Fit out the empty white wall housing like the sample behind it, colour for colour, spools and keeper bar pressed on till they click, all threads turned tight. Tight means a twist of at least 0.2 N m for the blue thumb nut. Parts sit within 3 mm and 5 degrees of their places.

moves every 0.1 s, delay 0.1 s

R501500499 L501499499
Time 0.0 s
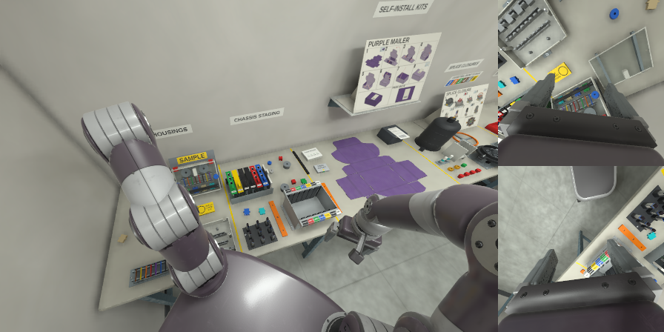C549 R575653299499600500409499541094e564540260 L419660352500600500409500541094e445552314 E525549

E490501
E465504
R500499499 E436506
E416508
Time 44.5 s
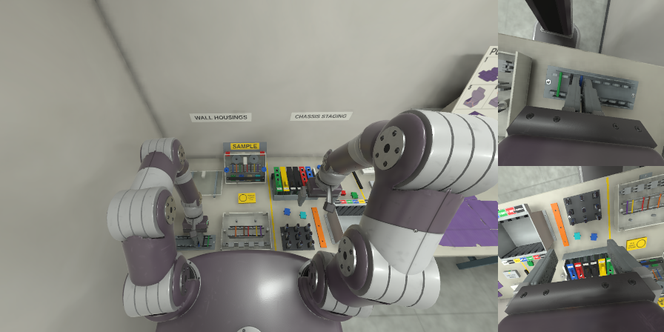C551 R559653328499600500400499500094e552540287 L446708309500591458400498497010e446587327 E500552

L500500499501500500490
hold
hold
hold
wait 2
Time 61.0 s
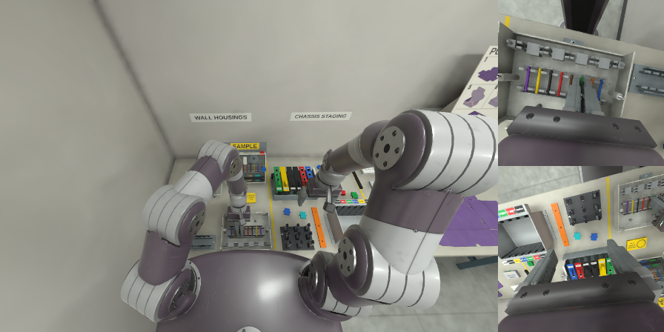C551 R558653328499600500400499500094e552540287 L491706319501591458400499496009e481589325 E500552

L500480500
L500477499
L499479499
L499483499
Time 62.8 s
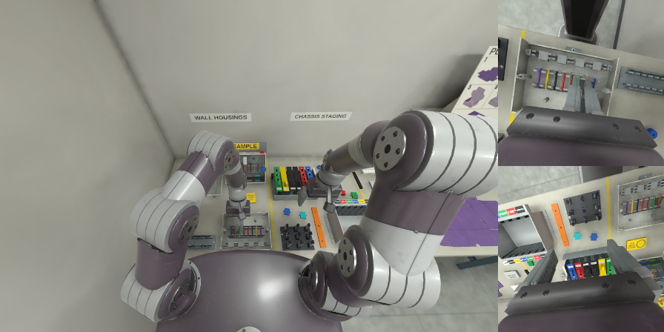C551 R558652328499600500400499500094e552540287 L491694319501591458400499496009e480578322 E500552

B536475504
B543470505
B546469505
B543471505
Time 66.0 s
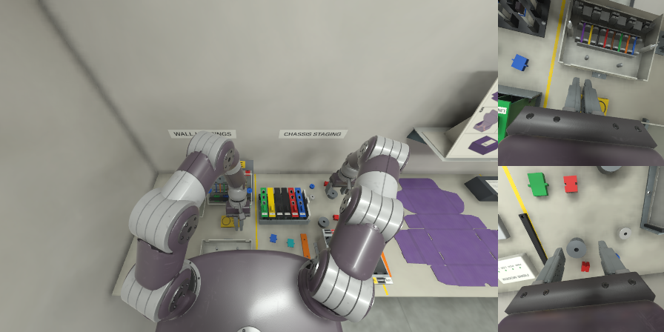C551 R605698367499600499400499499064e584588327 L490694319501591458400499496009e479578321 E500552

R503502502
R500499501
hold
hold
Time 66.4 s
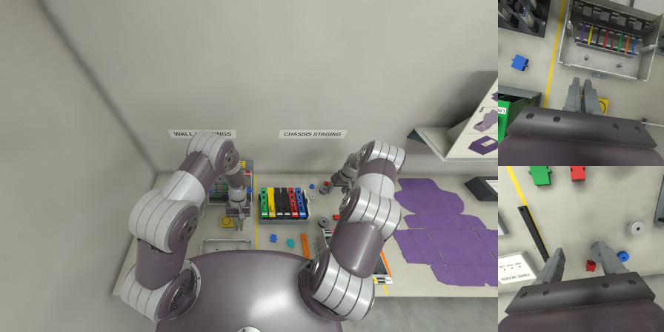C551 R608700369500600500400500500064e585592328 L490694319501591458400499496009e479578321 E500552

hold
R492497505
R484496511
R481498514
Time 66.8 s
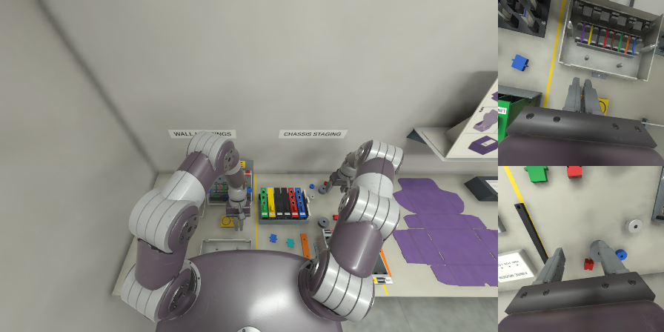C551 R605700371500600500400500500064e584592329 L490694319501591458400499496009e479578321 E500552

R483500513
R489501508
hold
hold
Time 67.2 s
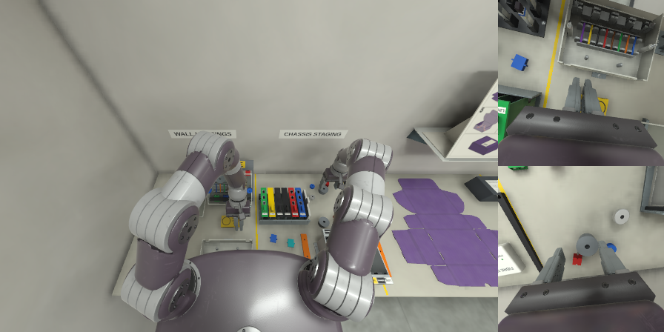C551 R600700376500600500400500499064e580593331 L491694319501591458400499496009e479578320 E500552

hold
hold
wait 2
R497500499500496500500
R495502500500492500500
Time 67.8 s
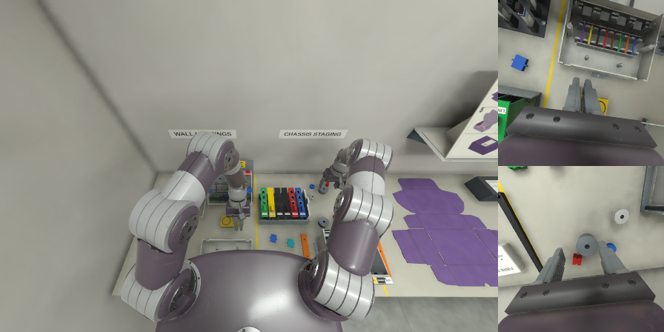C551 R600700376500600500400500499064e580593331 L490694319501591458400499496009e479578321 E500552

R494504500500488500500
R494506500500486500500
R494509499500488500500
R495512499501490500500
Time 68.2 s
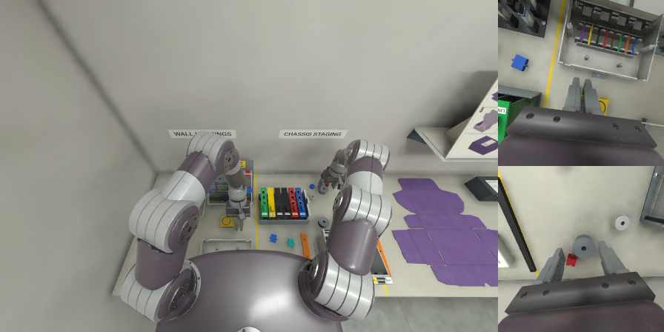C551 R598703376500600500401500483064e579595332 L490694319501591458400499496009e479578321 E500552

R497513499
R499512499
R499508499500500500500
hold
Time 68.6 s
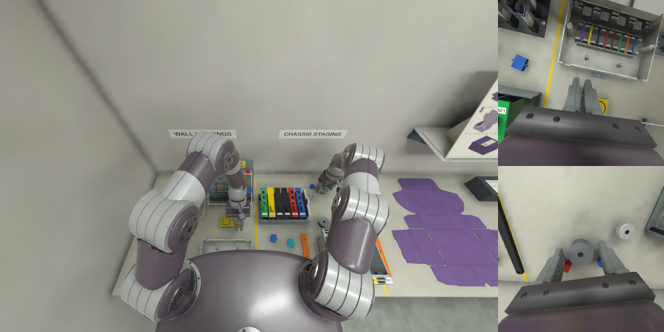C551 R597709376500600501403500474064e579599333 L490694319501591458400499496009e479578321 E500552

hold
R499498499500500500472
hold
hold
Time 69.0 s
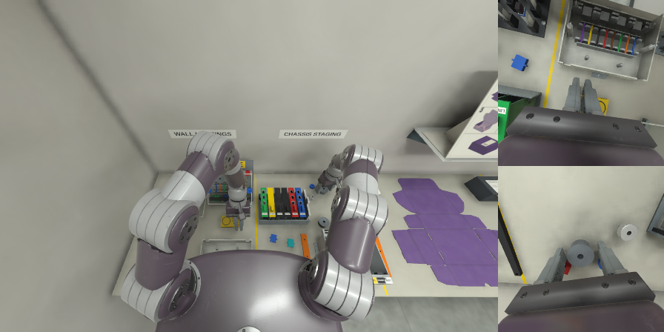C551 R597709376500600500403500474046e579600333 L490694319501591458400499496009e479578321 E500552

hold
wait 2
R500493499
R499485499
R494471496500501500500
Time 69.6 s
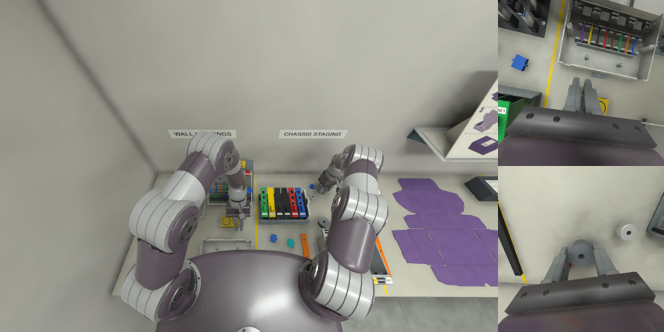C551 R597708376500600500403500474046e579599333 L490694319501591458400499496009e479578321 E500552

R487460493
R476459488500503500500
R466462484499504500500
R461465481499505500500
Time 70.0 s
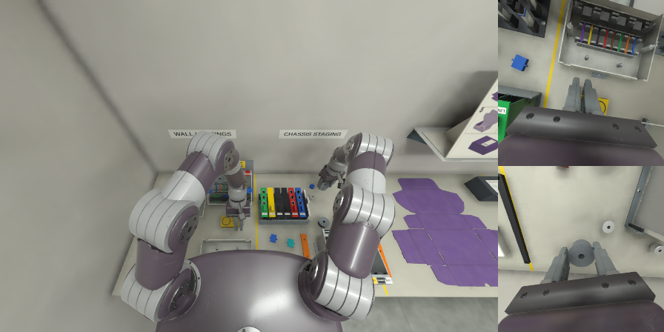C551 R591694373500600501403500476046e575584330 L490694319501591458400499496009e479578321 E500552

R459467481499505501500
R457471479499505501500
R455475479499505500500
R453480478499506501500
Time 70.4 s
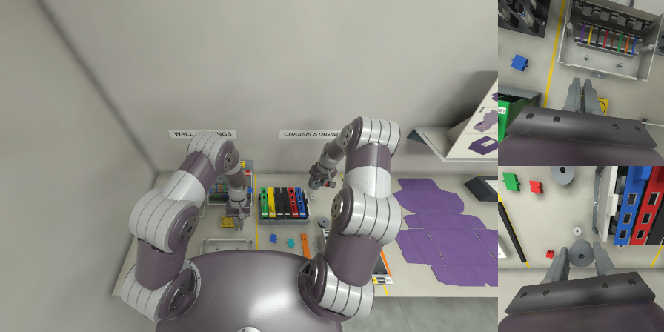C551 R575680365500600501401501484046e564568323 L491694319501591457400499496009e479578321 E500552

R452484476500506501500
R451490476500506501500
R451495476499506501500
R456498478499505501500
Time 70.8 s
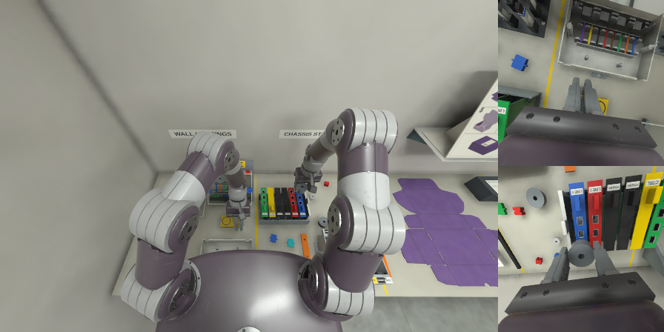C551 R555674355501600501400501493046e552559316 L491694319501591458400499496009e479578321 E500552

R464498483500504501500
R479499490500503501500
hold
hold
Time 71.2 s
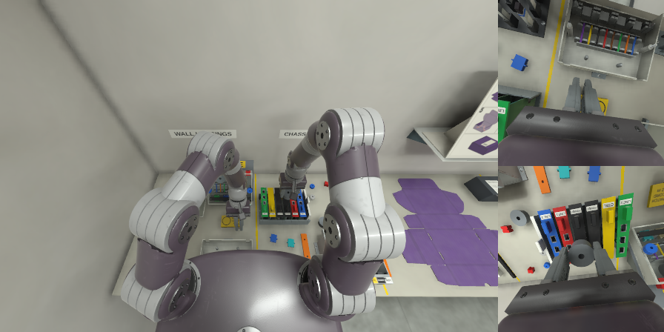C551 R541673348500600501400500499046e544556313 L491694319501591458400499496009e480578321 E500552

R500499499
B499501500
B494507500
B484518499
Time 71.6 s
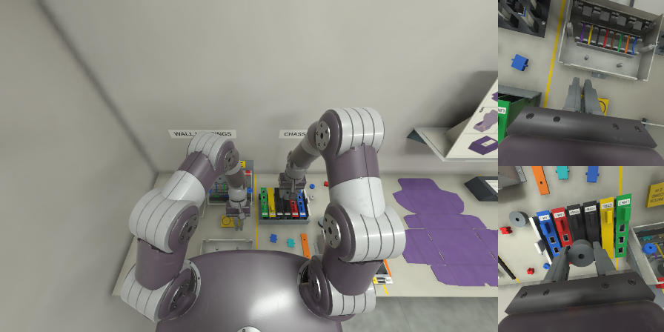C551 R540673348500600500400500499046e544556312 L490694319501591458400499496009e479578321 E500552

B474528499
B468534499
B469535499
B474529498
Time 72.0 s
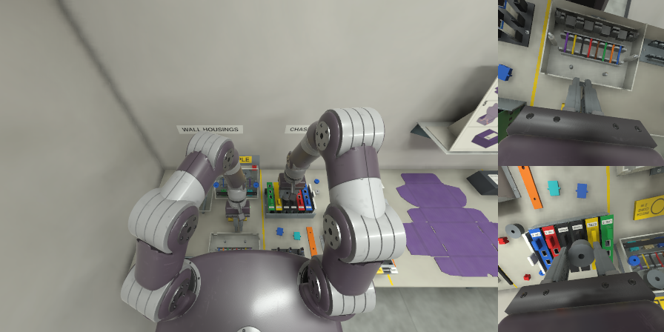C551 R539673347500600500400500499046e543555311 L490694318501591458400499496009e478577320 E500552

B484518499
hold
hold
hold
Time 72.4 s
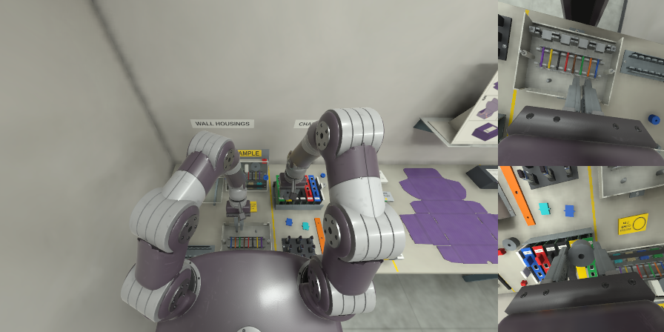C551 R541673349500600501400500499046e546556315 L492694320501591458400500496009e481578323 E500552

hold
hold
hold
hold
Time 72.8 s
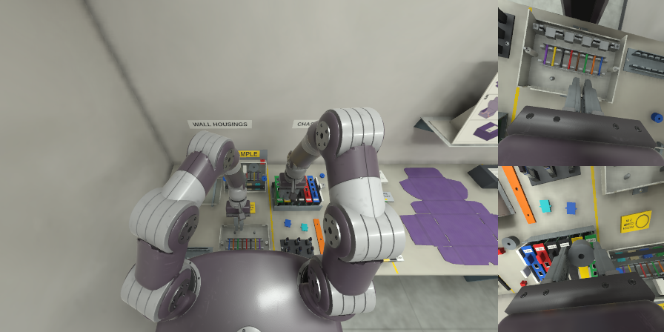C551 R540673348500600500400500499046e544556312 L490694319501591458400499496009e479578321 E500552

hold
L492495501501496501500
L482491502503492502500
L473492502505488503500
